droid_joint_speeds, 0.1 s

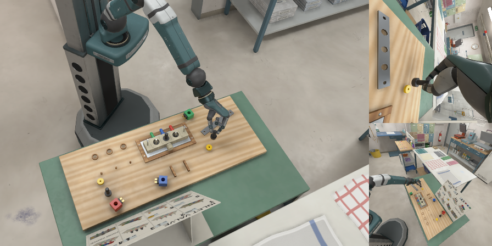R joints 20 33 96 1 -45, 685 -247 114, 17 -52 -84, 97 24 5, 3, tips 15 32 124, 16 56 126, 7 44 63. Torso joints 595. Base. Camera 791 -979 1264, -17 51 -84, 90 44 8

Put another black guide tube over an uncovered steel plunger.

[0.26, -0.52, 0.52, 0.03, 0.04, 1.00, 0.000, 0.000, 0.000, 0.000, 0.000, 0.000, 0.000, 0.000, 0.000, 0.000, 0.000, 0.000, 0.00]
